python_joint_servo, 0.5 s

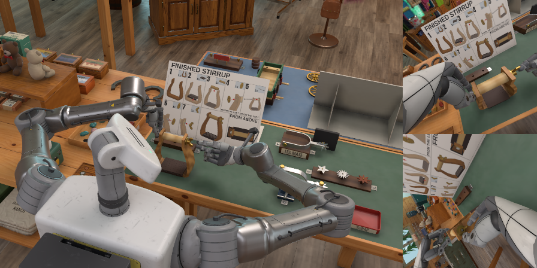R joints 59 56 -75 95 -32 26 -109, 621 -10 152, -10 98 18, 40 20 -89, 10, tips 16 32 134, 16 69 136, 7 47 80, -11 43 71. L joints 60 55 -47 122 63 -90 77, 618 155 160, -19 -18 -96, -98 -3 20, 0, tips 17 -43 133, 17 -65 135, 7 -49 67, -11 -47 60. Torso joints 722. Base. Camera -523 -393 1183, 74 25 -63, 34 -94 3
right.servo_j([1.025, 0.971, -1.311, 1.658, -0.551, 0.458, -1.903])
right.gripper.move(0.010)
right.move_thumb(0.016, 0.032, 0.134)
right.move_index(0.016, 0.069, 0.136)
right.move_middle(0.007, 0.047, 0.080)
right.move_ring(-0.011, 0.043, 0.071)
left.servo_j([1.047, 0.956, -0.818, 2.130, 1.093, -1.570, 1.352])
left.gripper.move(0.000)
left.move_thumb(0.017, -0.043, 0.133)
left.move_index(0.017, -0.065, 0.135)
left.move_middle(0.007, -0.049, 0.067)
left.move_ring(-0.011, -0.047, 0.060)
torso.move(0.722)
base.move(0.000, 0.000, 0.000)

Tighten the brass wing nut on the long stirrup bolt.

right.servo_j([0.948, 0.941, -1.228, 1.674, -0.627, 0.360, -2.084])
right.move_thumb(0.015, 0.032, 0.134)
right.move_index(0.016, 0.070, 0.135)
right.move_ring(-0.010, 0.044, 0.071)
left.servo_j([1.046, 0.955, -0.819, 2.129, 1.091, -1.570, 1.353])
left.move_thumb(0.020, -0.081, 0.111)
left.move_index(0.027, -0.018, 0.104)
